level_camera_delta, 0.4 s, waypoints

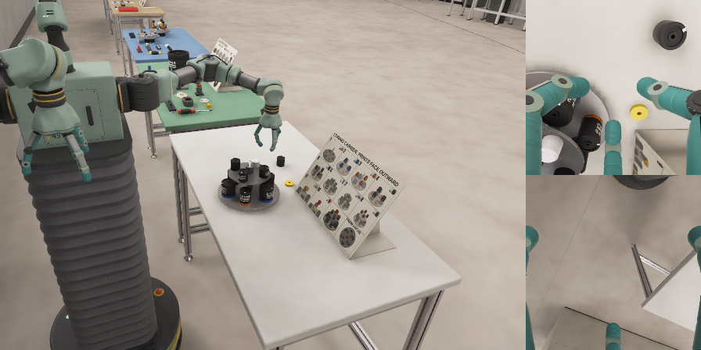R -436 460 776, 0 100 0, 92 0 39, 142, tips 0 -82 147, 71 41 147, -71 41 147. L 63 727 1460, -1 100 -1, 64 1 77, 51, tips 0 34 146, 29 -17 146, -29 -17 146. Base. Camera 866, 3 52 86, 100 -5 0

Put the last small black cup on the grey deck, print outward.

R500500500500500500500t500500500i500500500m500500500 L562525573501500499499t500500500i500500500m500500500 B500500500
